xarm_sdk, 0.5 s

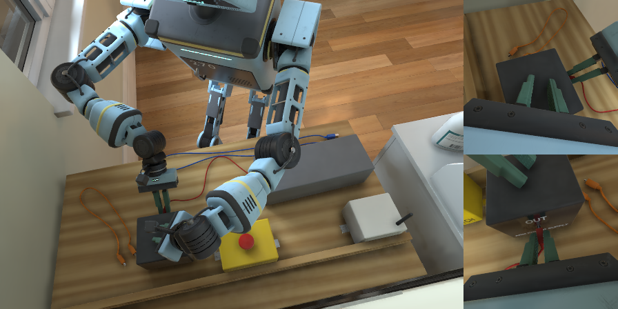R 601 11 49, 60 32 -73, 48 -88 1, 12. L 680 58 106, 1 -69 -72, -100 2 -3, 25. Base. Camera 791 357 869, -46 -23 -86, -35 93 -6
right.set_servo_cartesian([600.7, 11.2, 48.7, 179.6, -43.0, 28.8])
right.set_gripper_position(89)
left.set_servo_cartesian([680.5, 57.9, 105.9, -177.3, -43.7, -92.9])
left.set_gripper_position(196)
base.move(0.0, 0.0, 0.0)

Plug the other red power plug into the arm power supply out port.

right.set_servo_cartesian([606.6, 13.8, 52.6, 179.9, -36.0, 29.0])
right.set_gripper_position(0)
left.set_servo_cartesian([680.6, 57.7, 84.1, -178.0, -42.1, -92.5])
base.move(-0.1, 0.0, 0.0)
